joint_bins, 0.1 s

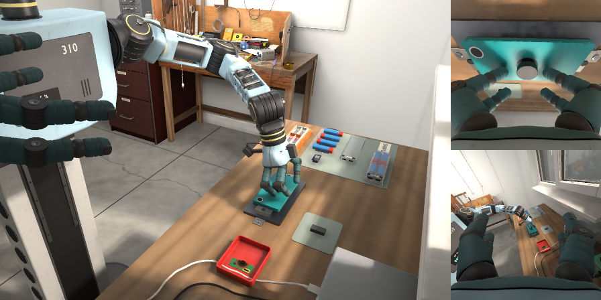R joints 38 51 -2 105 130 -76 65, 454 -186 429, 14 98 -11, 94 -17 -28, 112, tips 19 -66 131, 19 66 131, -19 66 131, -19 -66 131. L joints 47 67 -63 110 57 -69 -43, 496 305 35, 32 1 -95, -6 100 -1, 46, tips 19 30 115, 19 -32 115, -19 -31 115, -19 31 115. Torso joints 660. Base. Camera 740 -343 531, -48 73 -49, 83 55 1

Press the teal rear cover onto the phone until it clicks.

128 128 129 128 128 128 128 255 128 128 128 128 128 128 128 128 128 128 128 128 130 129 130 131 131 124 128 112 128 128 128 128 128 128 128 128 128 128 128 128 128 128 128 128
